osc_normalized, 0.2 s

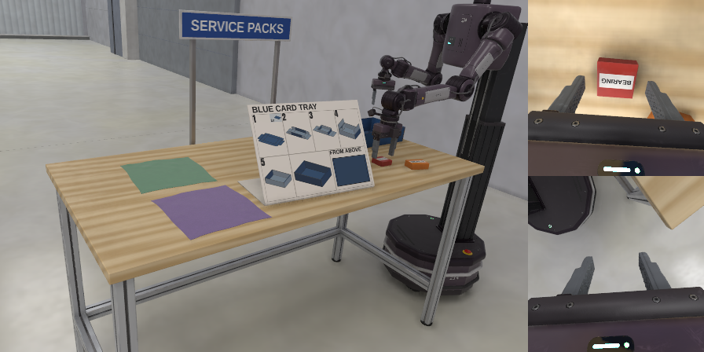R 362 -202 116, 0 0 -100, 99 -17 0, 60. L 581 417 41, 0 0 -100, -91 -41 0, 82. Base. Camera 1262 1885 533, -14 -92 -37, -99 12 7

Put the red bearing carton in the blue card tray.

[0.000, 0.000, 0.000, 0.000, 0.000, 0.000, -0.09, -0.001, -0.008, -0.019, 0.000, 0.000, 0.000, -0.48, 0.000, 0.000, 0.000]
